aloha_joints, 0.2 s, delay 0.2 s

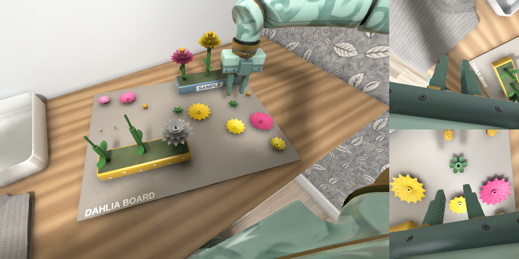R joints 126 56 -117 101 -106 97 -149, 517 -317 880, -7 2 -100, -34 -94 0, 31. L joints 141 77 -96 125 -119 139 -144, 380 343 1031, 0 0 -100, 61 -79 0, 21. Torso joints 203. Base. Head -24 54. Camera 195 -29 1225, 54 -24 -81, -41 -91 0
[2.465, 1.341, -1.682, 2.188, -2.075, 2.426, -2.508, 0.19, 2.201, 0.980, -2.047, 1.761, -1.848, 1.692, -2.608, 0.28, 0.203, 0.000, 0.000, 0.000, -0.419, 0.942]

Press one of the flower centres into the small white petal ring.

[2.465, 1.340, -1.682, 2.188, -2.076, 2.426, -2.508, 0.19, 2.125, 1.063, -2.070, 1.576, -1.894, 1.594, -2.649, 0.25, 0.203, 0.000, 0.000, 0.000, -0.416, 0.941]
